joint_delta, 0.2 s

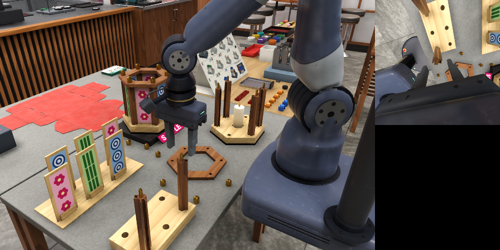R joints -35 17 114 -1 49 -54, 316 175 232, 0 -1 -100, 100 -1 0, 50. Torso joints 588. Base. Camera -20 666 628, 47 -73 -49, -84 -54 -1

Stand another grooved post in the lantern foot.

R500504502500494501500 B500500500
